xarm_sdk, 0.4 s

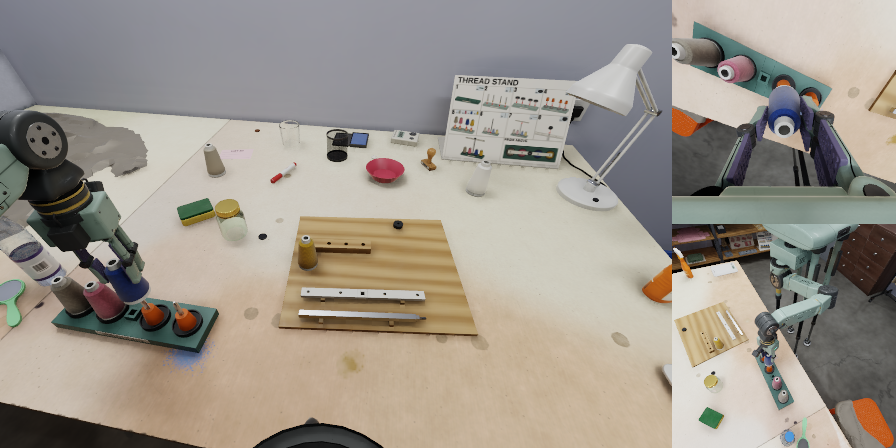R 621 315 936, 0 0 -100, 10 -100 0, 40. Base. Camera 238 -12 1347, 73 -11 -67, -15 -99 0
arm.set_servo_cartesian([620.9, 315.2, 935.7, 179.9, 0.0, 5.7])
arm.set_gripper_position(281)
base.move(0.0, 0.0, 0.0)

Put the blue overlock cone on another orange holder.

arm.set_servo_cartesian([621.6, 316.8, 915.1, 180.2, -0.6, 5.7])
arm.set_gripper_position(213)
